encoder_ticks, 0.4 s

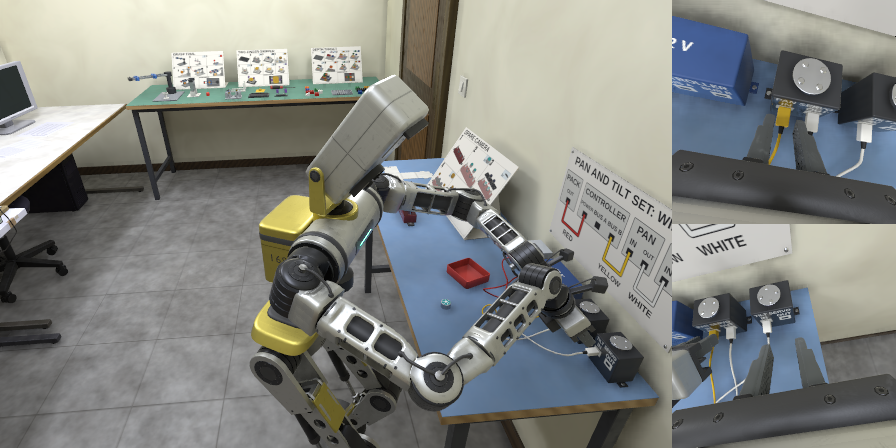R joints 72 12 -63 82 -133 74 31, 595 31 946, 56 32 -76, 50 -87 0, 28. L joints 72 36 -78 95 -141 89 84, 572 201 871, 53 27 -80, 45 -89 0, 24. Torso joints 350. Base. Camera 379 -784 1627, -34 79 -51, 92 39 -2
2862,2190,1332,2985,538,2894,2403,28,2869,2452,1163,3134,449,3063,3002,24,350,0,0,2048

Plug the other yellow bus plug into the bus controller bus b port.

2862,2190,1332,2985,538,2893,2403,28,2913,2515,1175,3229,519,3026,2886,29,350,0,0,2048
